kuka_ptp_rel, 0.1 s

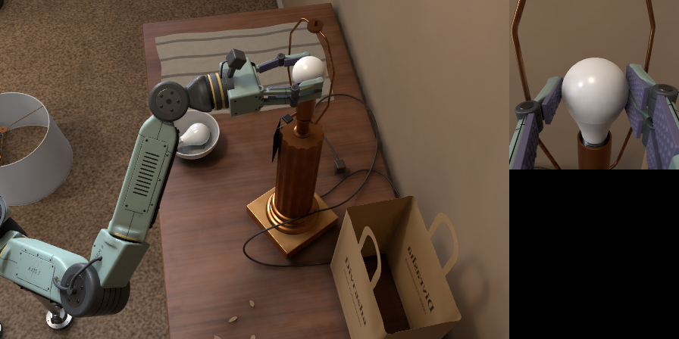R joints 45 111 -53 89 -132 61 49, 898 39 556, 100 9 0, 9 -100 0, 60. Torso joints 530. Camera 695 -623 1338, 9 52 -85, 99 -16 0

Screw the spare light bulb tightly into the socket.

GRIP(70.6)
